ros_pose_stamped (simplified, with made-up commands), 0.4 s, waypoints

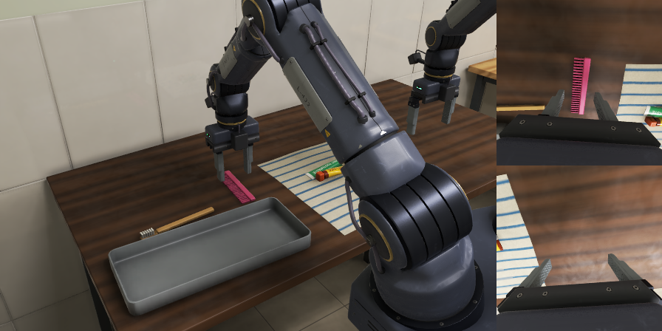R 460 -279 83, 0 0 -100, 0 -100 0, 110. L 558 222 46, 0 0 -100, -1 -100 0, 57. Base. Camera -273 611 603, 77 -39 -51, -47 -88 -3
right_pose: {position: {x: 0.4604, y: -0.2789, z: 0.0831}, orientation: {x: 1.000, y: 0.000, z: -0.001, w: 0.001}}
right_gripper: {position: 0.1100}
left_pose: {position: {x: 0.5579, y: 0.2223, z: 0.0460}, orientation: {x: 1.000, y: -0.003, z: -0.001, w: 0.001}}
left_gripper: {position: 0.0572}
base: {forward: 0.0000, left: 0.0000, turn_left: 0.000}

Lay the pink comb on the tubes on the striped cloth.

right_pose: {position: {x: 0.4606, y: -0.2787, z: 0.0831}, orientation: {x: 1.000, y: 0.000, z: -0.001, w: 0.001}}
left_pose: {position: {x: 0.5583, y: 0.2203, z: 0.0127}, orientation: {x: 1.000, y: -0.002, z: 0.000, w: 0.001}}
base: {forward: -0.0002, left: -0.0003, turn_left: 0.000}
